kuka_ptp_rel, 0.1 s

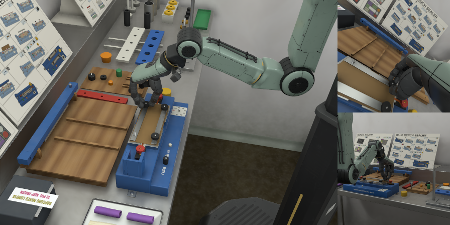R joints -51 -4 118 -9 -77 14, 378 349 96, 0 0 -100, 81 58 0, 12, tips 13 37 148, 31 67 149, 8 70 150, -14 52 67. Torso joints 798. Base. Camera -379 912 855, 57 -50 -65, -63 -77 4

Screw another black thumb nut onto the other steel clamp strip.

PTP_REL {A1 -2.57, A2 0.86, A3 -0.99, A4 -5.37, A5 -2.61, A6 8.28}
GRIP(0.4)
SET_thumb({thumb_x 1.3, thumb_y 1.0, thumb_z -1.0})
